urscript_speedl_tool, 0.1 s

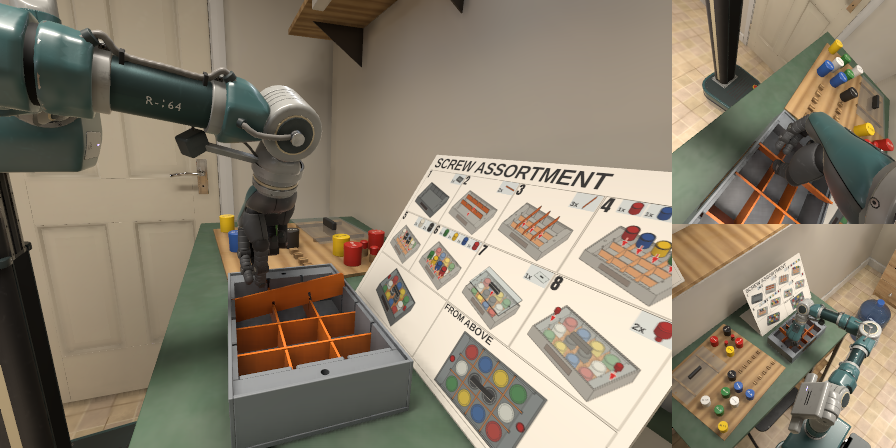R -110 192 437, 6 97 -22, -46 22 86, 14, tips 15 32 124, 24 61 125, 6 61 125, -10 40 66, -22 39 60. Base. Camera 1162, 1 25 97, 100 -3 0

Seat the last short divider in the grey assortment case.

speedl(in_tool([0.002, 0.000, 0.030, 0.04, -0.02, -0.04]), a=5)
rq_move(217)
set_thumb([0.000, 0.000, 0.000])
set_index([0.000, 0.000, 0.000])
set_middle([0.000, 0.000, 0.000])
set_ring([0.000, 0.000, 0.000])
set_little([0.000, 0.000, 0.000])
set_base([0.000, 0.000, 0.00])
